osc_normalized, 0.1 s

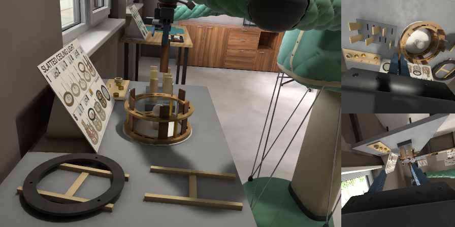R 702 -523 974, 15 89 -42, -99 17 1, 66. L 711 107 1054, 0 0 -100, 8 100 0, 4. Camera 791 1215 1259, -10 -91 -41, -99 8 8

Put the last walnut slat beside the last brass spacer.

[0.001, 0.002, 0.000, 0.000, 0.000, 0.000, -0.21, 0.007, 0.038, -0.102, 0.000, 0.000, 0.000, 1.00]
